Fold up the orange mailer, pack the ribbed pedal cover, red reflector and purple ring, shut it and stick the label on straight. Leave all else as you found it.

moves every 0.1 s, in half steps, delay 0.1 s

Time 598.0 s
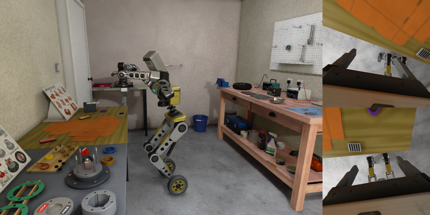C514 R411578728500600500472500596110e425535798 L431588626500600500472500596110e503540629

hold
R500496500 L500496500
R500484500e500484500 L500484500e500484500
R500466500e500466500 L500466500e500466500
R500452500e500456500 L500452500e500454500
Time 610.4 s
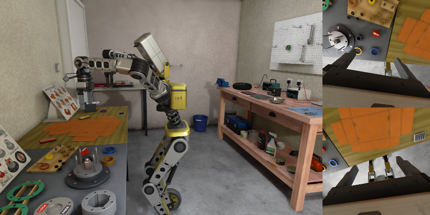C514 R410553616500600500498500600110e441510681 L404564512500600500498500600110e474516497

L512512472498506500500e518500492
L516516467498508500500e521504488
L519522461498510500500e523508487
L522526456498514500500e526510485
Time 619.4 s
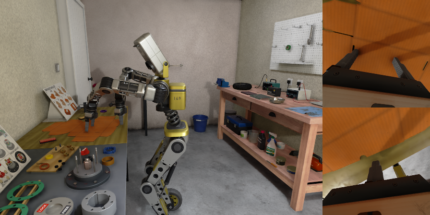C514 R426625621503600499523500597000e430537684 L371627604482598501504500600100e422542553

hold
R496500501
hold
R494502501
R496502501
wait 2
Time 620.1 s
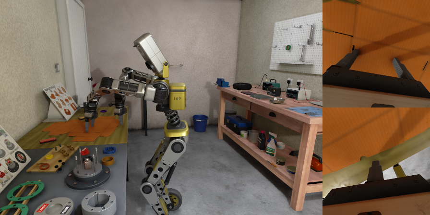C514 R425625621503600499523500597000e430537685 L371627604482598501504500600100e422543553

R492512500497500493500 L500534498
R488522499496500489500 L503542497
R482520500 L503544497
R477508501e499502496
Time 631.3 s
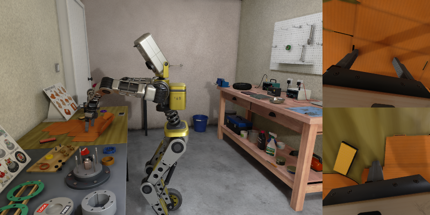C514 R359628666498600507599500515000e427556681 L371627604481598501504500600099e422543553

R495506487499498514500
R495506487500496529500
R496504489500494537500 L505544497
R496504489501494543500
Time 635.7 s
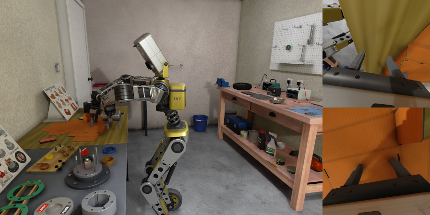C514 R371627628482598501503500600079e426551679 L422616575501591541400499503062e455543493

hold
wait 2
L494502499
L492502498
hold
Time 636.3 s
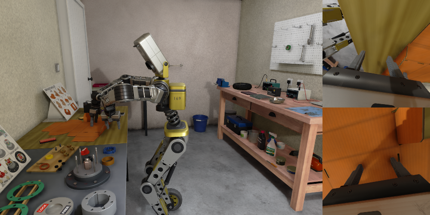C514 R371627628482598501503500600079e426551679 L421616575501591541400499503062e455543493

hold
hold
R502540502 L450502495
R502548502 L406502492
L400502499500500498500
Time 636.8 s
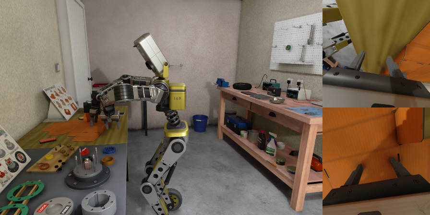C514 R371627628482598501503500600079e426551679 L418616574501591541400499503062e453543494

L418504511
L434504531
L443504547e452490551
L460502559e453490555
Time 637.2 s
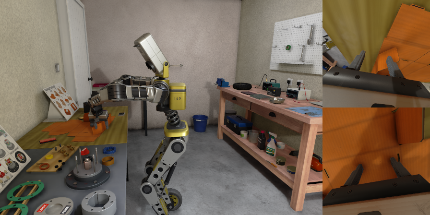C514 R371627628482598501503500600079e426551679 L401616577502591541400500504062e444544502

L479502567500500500500
L501502580
L516504583502500498460
L517504563504500501460
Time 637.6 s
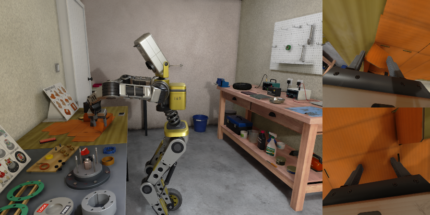C514 R371627628482598501503500600079e426551679 L397616591502591541400500504062e435542513

L509504533502500500460
L500502510502500500480
L495502503
L496502501500500498500
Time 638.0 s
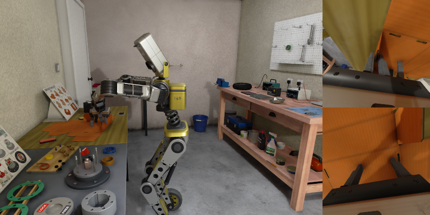C514 R371627628482598501503500600079e426551679 L400616600501591542400500503013e432542518

hold
L498502502500502498497
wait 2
L484502500500500498540
L469502501501500496540
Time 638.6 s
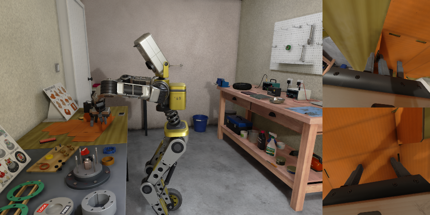C514 R371627628482598501503500600079e426551679 L400616600501591542400499503012e432542518

L457504499501502496540
L454506494500502498535
L460506485
L471504475
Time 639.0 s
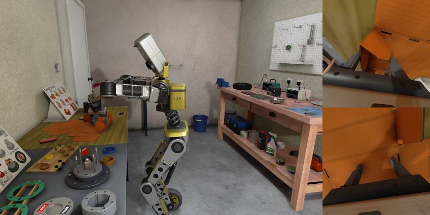C514 R371627628482598501503500600079e426551679 L392616599502591542400500504088e430545520

L482504451e513498476
L488504432
L490504416494500501500
L483506410488500499460
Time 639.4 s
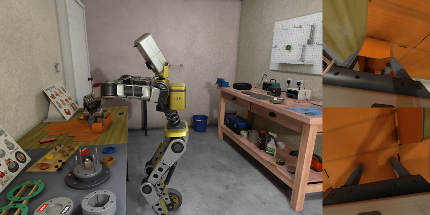C514 R371627628482598501503500600079e426551679 L389616590502591542400500504088e433545515

L453510414478502499460
L421518423469504501460
L398526443462512504460
L390532460460518504460
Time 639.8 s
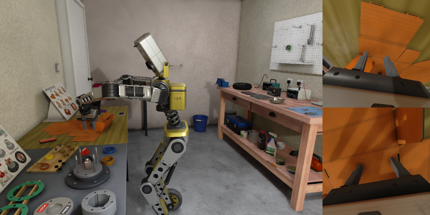C514 R371627628482598501503500600079e426551679 L381617572501596528400500505046e434544514

L399532476465520502484
L410530482471520504500
L423526487474516505500
L454522496483510502500
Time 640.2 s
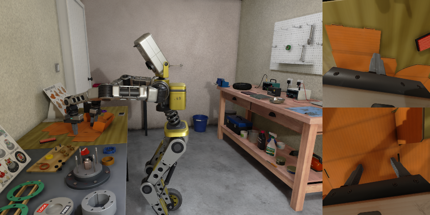C514 R371627628482598501503500600079e426551679 L359623564501600501402500520000e422553540

L481516504
hold
hold
L495506503
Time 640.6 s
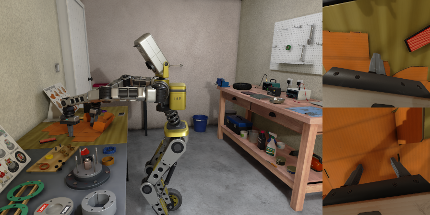C514 R371627628482598501503500600079e426551679 L355625564500600496403501523000e421555543

hold
L496508501
L495520505496500501500
L495528511493500503500
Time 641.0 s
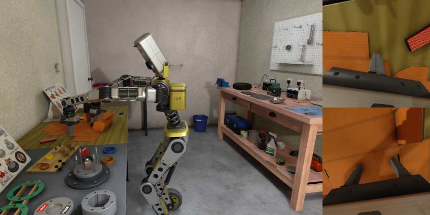C514 R371627628482598501503500600079e426551679 L355625564499600496403500523000e421555544

L496522518
L496512520
L497510522
R502550502 L497510522502500502500
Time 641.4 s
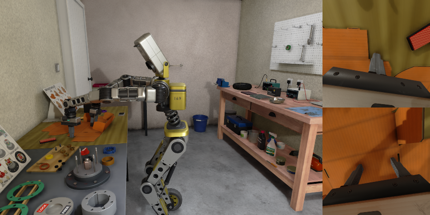C514 R371627628482598501503500600079e426551679 L355628566498600493403499522000e421556546

L497508516502502517500e503470470
L497508516504504529500e512456443
L497508514506506538500e517462432
L497506514504508546500e519476432
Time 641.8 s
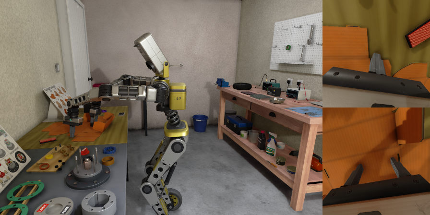C514 R371627628482598501503500600079e426551679 L355627567486599491403488523000e422550540

L499506516505492542500e517488449
L499508516511460525500
L498510518531450509500
L498510520565470502500
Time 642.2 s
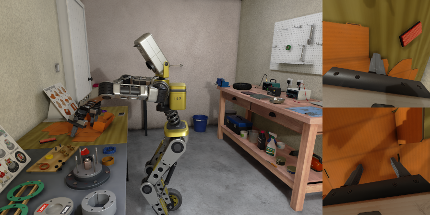C514 R371627628482598501503500600079e426551679 L356627567460591489409461512000e425546530

L495508523590494501500
L494504527594508502500
L491498531579514503500
L488488538553516503500
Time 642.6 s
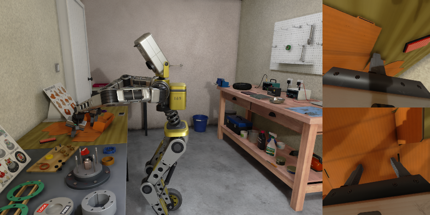C514 R371627628481598501503500600079e426551679 L356626568458585532409463480000e434555512

L485478548524514501500
L484472556500510498500
L484472554486508491500
L486468554480512481500
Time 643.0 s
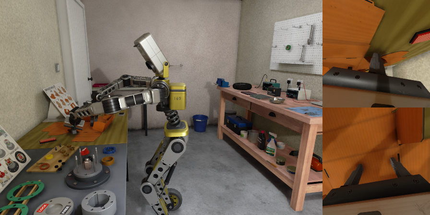C514 R371627628482598501503500600079e426551679 L354621575461576553408467481000e435561511

L491474561477514474500
L494488572479512475500
L498508575482510482500
L499532569485506486500
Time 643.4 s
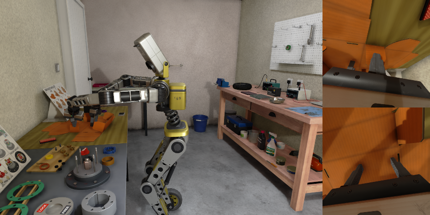C514 R371627628482598501503500600079e426551679 L353615588478588543402479493000e425555528

L498548557490504492500
L496550536493502494500
L496542520495502495500
L494524507
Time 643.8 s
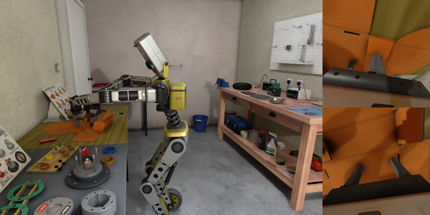C514 R371627628482598501503500600079e426551679 L353623600486592535401486498000e421559544

L494504499497500497500
L494480489490500498500
L495470478482500496540
L494478470476504497540
